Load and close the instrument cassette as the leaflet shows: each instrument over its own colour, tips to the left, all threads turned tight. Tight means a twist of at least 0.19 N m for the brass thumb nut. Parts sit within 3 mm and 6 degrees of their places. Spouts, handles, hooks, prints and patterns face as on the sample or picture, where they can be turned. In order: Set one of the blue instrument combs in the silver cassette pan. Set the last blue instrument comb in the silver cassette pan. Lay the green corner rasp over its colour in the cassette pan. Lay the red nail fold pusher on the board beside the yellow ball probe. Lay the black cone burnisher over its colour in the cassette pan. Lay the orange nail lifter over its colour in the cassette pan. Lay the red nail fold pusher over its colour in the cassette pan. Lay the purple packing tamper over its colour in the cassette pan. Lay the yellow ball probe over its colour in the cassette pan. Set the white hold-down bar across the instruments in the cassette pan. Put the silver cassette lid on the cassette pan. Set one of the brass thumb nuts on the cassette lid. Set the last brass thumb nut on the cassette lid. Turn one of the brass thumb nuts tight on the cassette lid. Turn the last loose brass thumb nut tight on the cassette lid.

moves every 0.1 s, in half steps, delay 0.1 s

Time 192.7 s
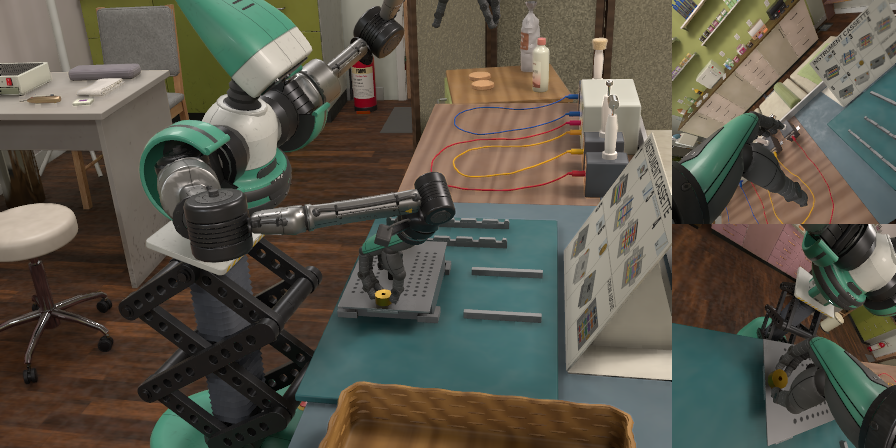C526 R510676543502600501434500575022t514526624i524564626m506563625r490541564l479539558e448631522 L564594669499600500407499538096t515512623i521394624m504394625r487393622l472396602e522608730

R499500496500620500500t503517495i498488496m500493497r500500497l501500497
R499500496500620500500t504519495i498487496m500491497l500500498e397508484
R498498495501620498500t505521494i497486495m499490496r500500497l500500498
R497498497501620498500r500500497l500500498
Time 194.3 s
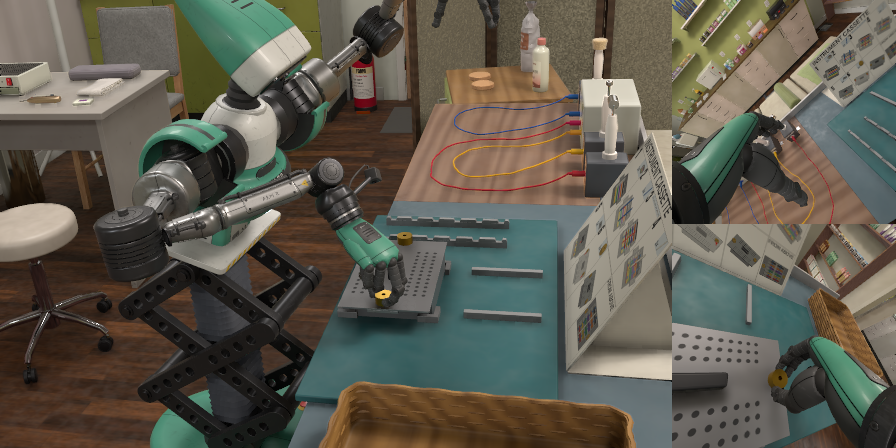C526 R509677541500600500564500423021t515526624i524564626m506561624r490543556l478541551e416633518 L564594668499600501407499538096t515512623i521394624m504394625r487393622l472396602e522608731

R501498504499610502500t500499500i500501500m500501500
R501498504499538502500m500501500
R501500503497452501500t501499500i500502500m500501500e457502495
R498500499498396499500t501498500i500502500m500501500
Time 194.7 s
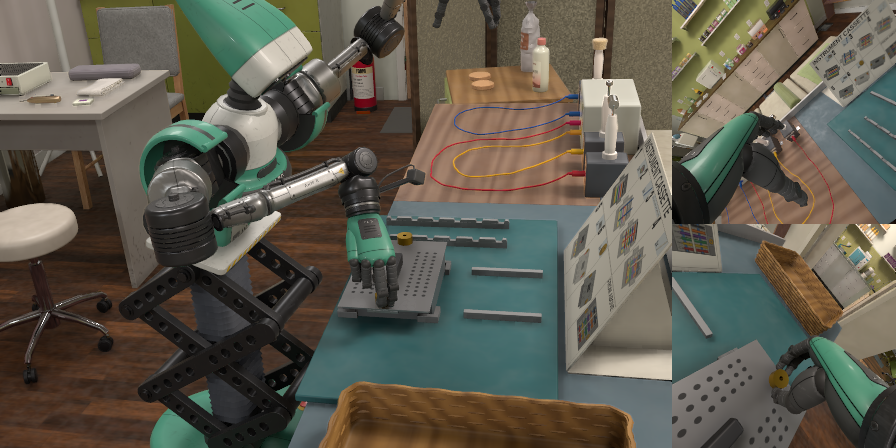C526 R509677542499600501521501402025t514525624i524566626m506564625r490543556l478541551e435629519 L565594669499600500407499538096t515512623i521394624m504394625r487393622l472396602e522608730

R498498499500382500500t501495500i500506500m500506500r500499501l500500501
R500500500500382500500t501495500i500506499m500509500r500498504l500499503
R502500501500382500500t500498500m501508500
R502498501501386498500m501503500r500499507l501498505
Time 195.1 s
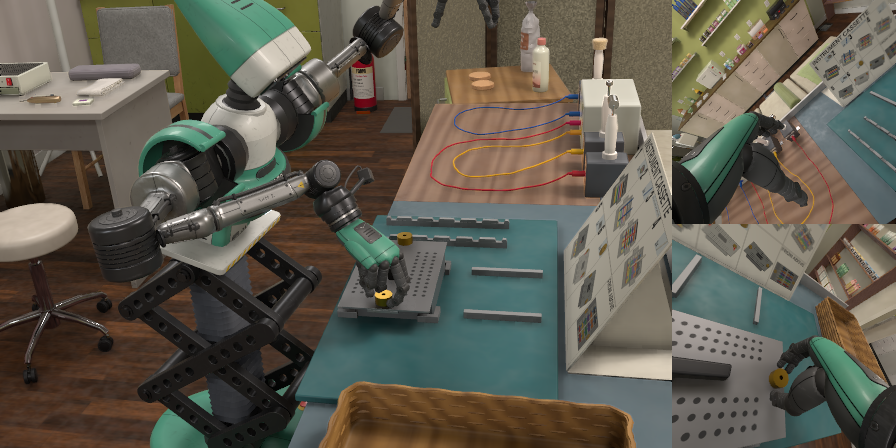C526 R509677542499600499584501446036t515520624i524572625m506571625r490541559l478541553e414634518 L564594669499600500407499538096t515512623i521394624m504394625r487393622l472396602e522608731

R501498498501390498500l500500504
R501498498501392498500r500500504l500500503
R502500501503392499500i500499500r500500502l500500502
R502498501503390499500r500500502
